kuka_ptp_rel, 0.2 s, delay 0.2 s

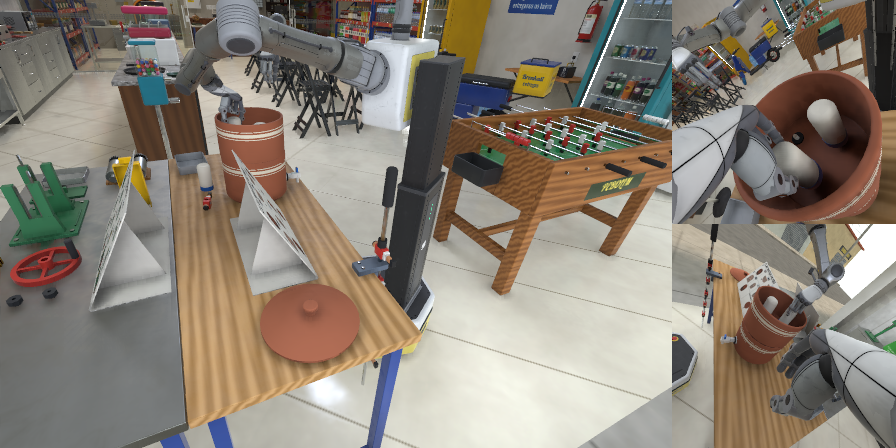R joints 81 32 -55 61 -69 84 119, 646 19 1188, 0 0 -100, -27 96 0, 36, tips 14 25 134, 25 77 136, 6 77 136, -11 43 71. L joints 98 91 -123 96 -29 58 80, 513 386 1100, 0 0 -100, -1 100 0, 29, tips 13 -19 134, 17 -79 135, 7 -48 68, -11 -47 60. Torso joints 810. Base. Camera -479 1245 1481, 44 -71 -54, -84 -54 4

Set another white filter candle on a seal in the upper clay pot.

R: PTP_REL {A1 0.02, A2 -0.11, A3 -0.04, A4 -0.23, A5 0.00, A6 0.03, A7 -0.12}
R: GRIP(36.2)
L: PTP_REL {A1 -0.65, A2 -0.19, A3 -0.01, A4 -0.11, A5 0.20, A6 -0.40, A7 -0.55}
L: GRIP(13.4)
